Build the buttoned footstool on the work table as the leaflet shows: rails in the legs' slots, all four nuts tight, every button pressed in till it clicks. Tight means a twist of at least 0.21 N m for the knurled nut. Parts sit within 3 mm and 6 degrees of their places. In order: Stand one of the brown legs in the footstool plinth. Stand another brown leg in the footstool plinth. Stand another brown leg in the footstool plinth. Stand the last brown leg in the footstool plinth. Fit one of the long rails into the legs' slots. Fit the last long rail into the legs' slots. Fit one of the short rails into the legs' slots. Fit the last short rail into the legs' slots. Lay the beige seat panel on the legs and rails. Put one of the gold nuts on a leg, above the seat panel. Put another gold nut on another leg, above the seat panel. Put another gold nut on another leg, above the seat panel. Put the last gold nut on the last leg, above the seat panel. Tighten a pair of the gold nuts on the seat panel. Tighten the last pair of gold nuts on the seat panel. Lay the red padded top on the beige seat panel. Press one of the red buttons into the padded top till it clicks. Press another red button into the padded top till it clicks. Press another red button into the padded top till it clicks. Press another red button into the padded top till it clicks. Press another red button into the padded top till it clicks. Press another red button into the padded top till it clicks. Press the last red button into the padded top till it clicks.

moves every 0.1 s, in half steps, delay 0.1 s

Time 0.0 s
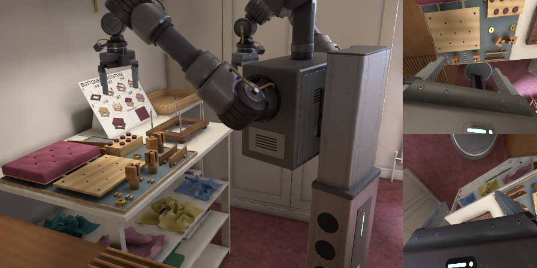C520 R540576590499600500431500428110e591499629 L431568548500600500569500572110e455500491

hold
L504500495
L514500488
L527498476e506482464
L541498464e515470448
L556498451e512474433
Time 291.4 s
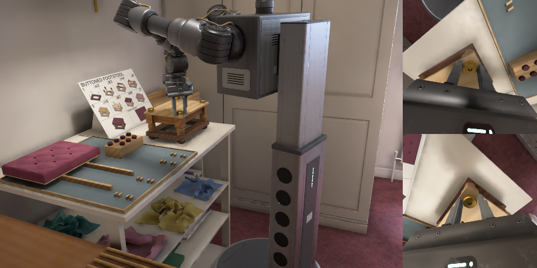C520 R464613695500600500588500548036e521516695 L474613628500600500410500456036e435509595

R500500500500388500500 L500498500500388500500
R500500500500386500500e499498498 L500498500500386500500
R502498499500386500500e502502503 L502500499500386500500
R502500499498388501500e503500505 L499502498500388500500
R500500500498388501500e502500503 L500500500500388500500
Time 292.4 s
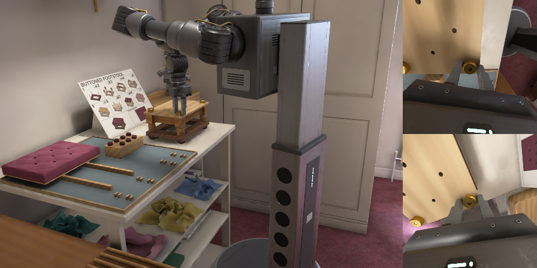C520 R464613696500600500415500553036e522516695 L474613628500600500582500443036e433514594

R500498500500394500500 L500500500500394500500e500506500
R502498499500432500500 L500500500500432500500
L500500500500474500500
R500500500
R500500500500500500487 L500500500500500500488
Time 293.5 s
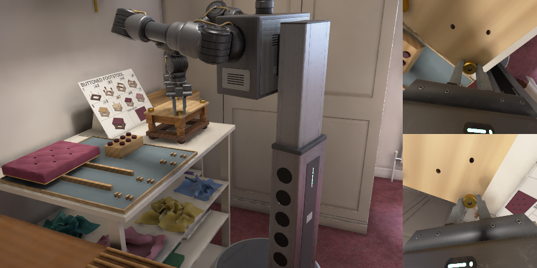C520 R464613696500600500401500484029e521512693 L474613628500600500599500511029e432516594

R500500500500548500500 L502498499500546500500
R500500500500588500504 L502498499500588500500
R500500500500610500500 L502498499500610500500
R500500500500614500500 L502498499500614500500e504486502
R500500500500614500500 L502498499500614500500
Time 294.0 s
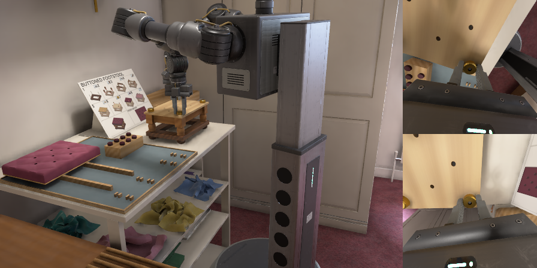C520 R465613696500600500407500536029e521516695 L474613628500600500591500459029e432516594

R500500500500614500500 L502498499500614500500
R500498500500614500500 L500498500500614500500e504490502
R498498501500614500500 L500498500500614500500
R498498501501614502500e502516506 L500498500500614500500e508484504
R498498501501614502500 L500498500500614500500
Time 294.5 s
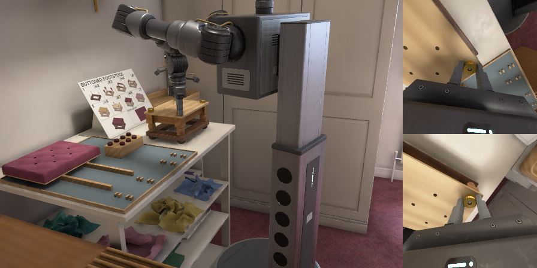C520 R465613695501600500495500600029e522524698 L474613628500600500501500400029e434512595

R498498501501614502500e501504502 L500498500501614502500
R498498501500612500500e500496500 L500498500501614502500
R498498501500612500500e499494498 L500498500500614500500
R498498501502614499500e499496498 L500498500500614500500
R500498503502614499500e499498498 L500498500500614500500
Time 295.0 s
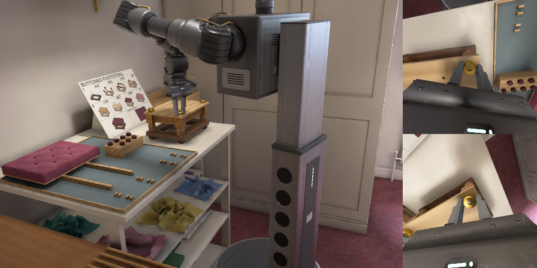C520 R465613695500600499583500555029e522524698 L474613628500600500414500449029e435509595

R500498503502614499500e499498498 L500498500500612500500
R500498503502614499500e498498497 L501498502500614500500
R500498503502612499500e499496498 L501498502500614500500
R501498502502612499500e499496498 L501498502500614500500
R501498502502612499500e500498500 L503498500500612500500
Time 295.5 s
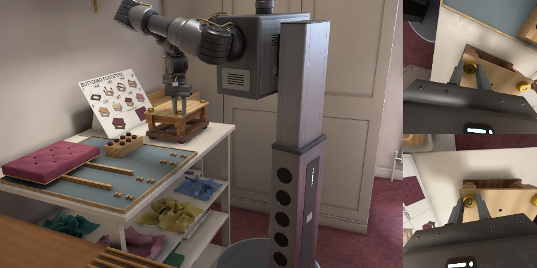C520 R464613695500600499590500456029e522524698 L474613628500600500413500549029e436507596

R501498502502614499500e500498500 L503498500500614500500
R501498502500614500500e500500500 L503498500500614500500
R501498502500614500500e500498500 L503498500500614500500
R501498502500614500500e501500502 L503498500500614500500
R501498502502614499500e500500500 L503498500500614500500
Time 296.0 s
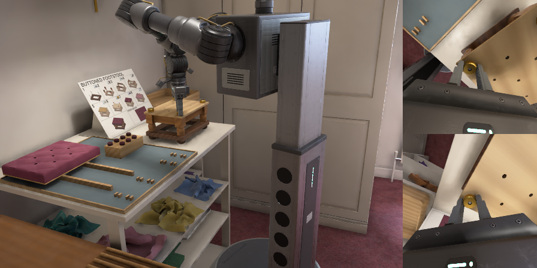C520 R464613695500600499508499400029e523524698 L474613628500600500497500600029e438504597

R501498502502608499515 L502496499500608500514
R501498502500568500507 L502496499500568500507
R500498500500526500500
R502498499
hold
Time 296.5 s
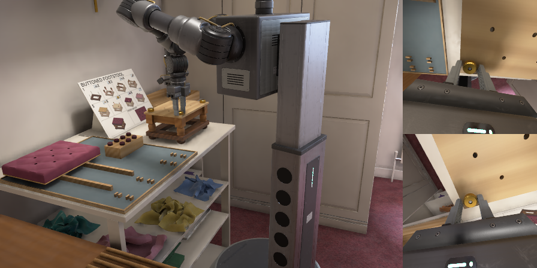C520 R464613696500600500448500415036e523526698 L474613628500600500556500583036e439503597

hold
hold
hold
hold
R502500499500454500500e499486498 L502500499500454500500
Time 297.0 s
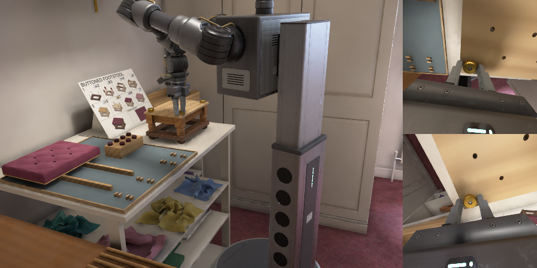C520 R465613696500600500448500414036e523526698 L474613628500600500555500583036e439503597

R499500498500408500500 L500500500500408500500
R500500500500388500500 L500500500500388500500e496508498
R500500500500388500500e499470491 L500502500500388500500
R501498502500388500500 L500500500500388500500
R501496502500388500500 L500498500500388500500
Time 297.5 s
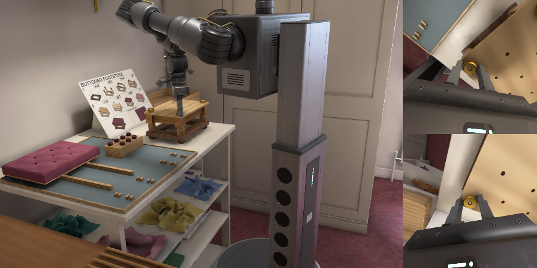C520 R464613696500600500529500404036e522521697 L474613628500600500476500597036e438505597

R502498499500386500500 L500498500500386500500e496506498
R500500500498388501500e498494497 L500500500500386500500
R500500500498388501500e502500503 L500500500500388500500
R501502502500388500500e501502502 L500500500500388500500
R500498500500388500500e498498497 L500500500500388500500
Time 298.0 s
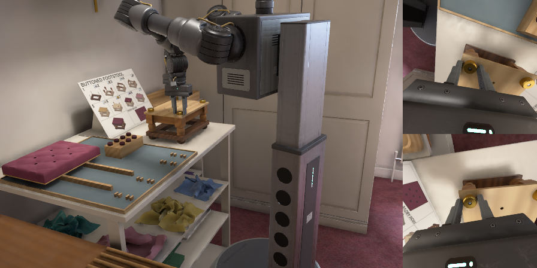C520 R465613696500600500599500487036e521516695 L474613628500600500402500518036e436507596

R499498498500388500500e500500500 L502500499500388500500
R500498500500388500500e501502502 L502500499500388500500
R501500502500388500500e501502502 L500500500500388500500
R500500500500388500500e500500500 L500500500500388500500
R500500500498386501500e501498502 L500500500498386501500
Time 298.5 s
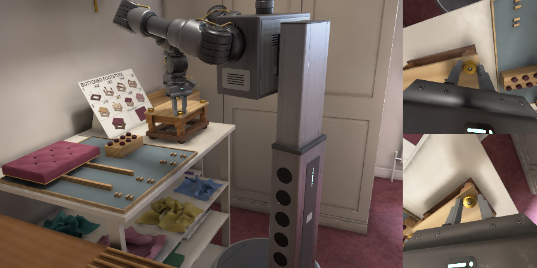C520 R465613696500600500563499578036e521517695 L474613628500600500434501425036e434510595

R500500497498386501500e501500502 L500500500498388501500
R500500500500388500500e499500498 L500500500500388500500
R500500500500388500500e498498497 L500500500500388500500
R500500500500388500500e501500502 L502500499500388500500
R500500500500388500500e501502502 L502500499500386500500
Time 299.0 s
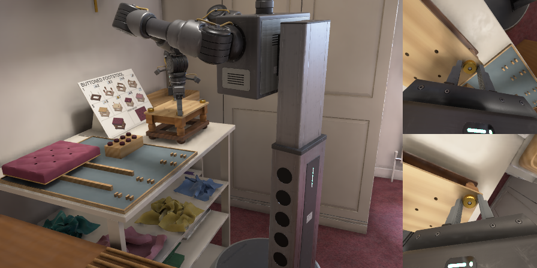C520 R464613695500600500464500593036e521516695 L474613628500600500531500405036e433513594

R501500502500388500500e502502503 L500498500500388500500
R500498500498386501500e501498502 L500500500500388500500
R502500499498386501500e500496500 L500500500500386500500
R500500500500388500500 L500500500500386500500
R500500500500396500500 L500500500500394500500
